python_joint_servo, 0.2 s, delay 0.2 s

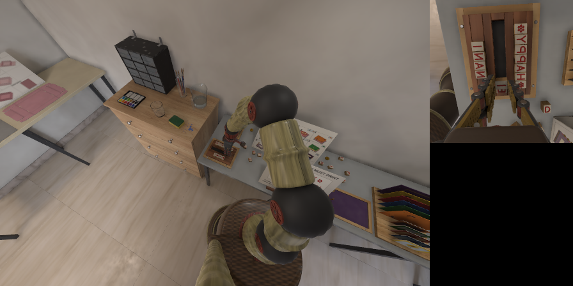R joints -19 18 41 95 0 25 -52, 506 160 69, 0 0 -100, 94 -34 0, 25. Torso joints 285. Base. Camera 45 201 960, 50 6 -86, 12 -99 0
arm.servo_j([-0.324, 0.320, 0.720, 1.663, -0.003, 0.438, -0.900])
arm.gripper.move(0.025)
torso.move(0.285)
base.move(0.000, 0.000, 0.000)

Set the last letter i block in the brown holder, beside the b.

arm.servo_j([-0.324, 0.327, 0.724, 1.660, -0.004, 0.431, -0.897])
arm.gripper.move(0.020)
